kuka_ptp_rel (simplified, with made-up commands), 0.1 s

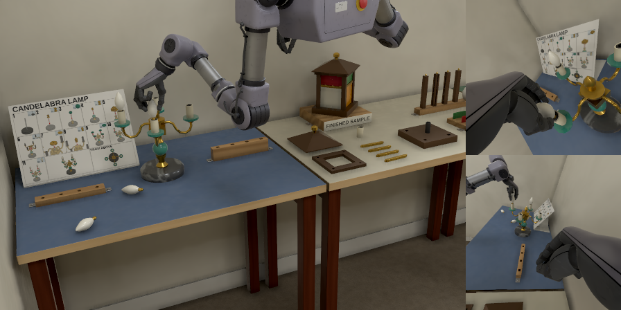R joints 4 47 129 83 -83 -6, 395 -256 376, -21 25 -94, 66 75 5, 0, tips 15 41 124, 21 52 125, 5 49 125, -12 41 60, -27 39 55. L joints 1 2 122 -22 -93 35, 426 347 296, 0 0 -100, -74 -67 0, 28, tips 15 -24 125, 22 -67 125, 5 -67 126, -11 -40 66, -27 -38 59. Torso joints 710. Base. Camera -1017 1212 831, 71 -58 -40, -65 -76 -5

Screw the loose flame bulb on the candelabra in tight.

L: PTP_REL {A1 -0.17, A2 0.52, A3 0.33, A4 1.18, A5 0.24, A6 -1.52}
L: GRIP(11.0)
L: SET_thumb({thumb_x -0.1, thumb_y -5.4, thumb_z -1.9})
L: SET_index({index_x 0.0, index_y 2.6, index_z -1.1})
L: SET_middle({middle_x 0.0, middle_y 2.3, middle_z -1.0})
L: SET_ring({ring_x 0.0, ring_y 0.0, ring_z -1.0})
